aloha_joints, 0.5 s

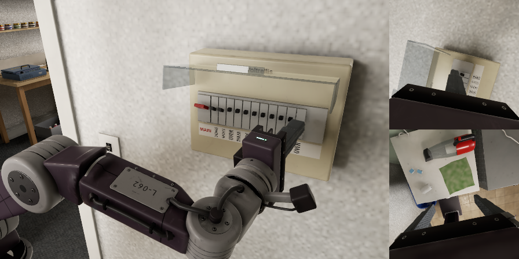R joints 0 31 64 0 85 0, 491 -187 1277, 0 0 -100, 0 -100 0, 110. L joints 5 47 57 -104 77 17, 591 485 1488, 18 97 17, 3 17 -99, 0. Torso joints 833. Camera 658 -21 1705, -43 81 -41, 89 46 -1
[0.092, 0.817, 0.993, -1.808, 1.352, 0.291, 0.00, 0.000, 0.536, 1.125, -0.001, 1.480, 0.000, 1.00, 0.833]

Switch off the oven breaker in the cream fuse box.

[-0.061, 0.614, 1.027, -1.656, 1.385, 0.081, 0.00, -0.001, 0.538, 1.122, -0.001, 1.481, 0.001, 1.00, 0.833]
